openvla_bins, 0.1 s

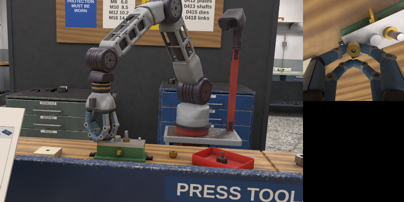R -167 117 1014, -4 99 17, 89 11 -44, 20, tips 18 -17 146, 18 19 146, -18 4 145, -18 -5 145. Camera 363, 3 -99 -17

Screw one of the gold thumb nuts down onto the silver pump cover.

127 128 128 128 135 129 10 128 128 128 128 128 128 128 128 128 128 128 128
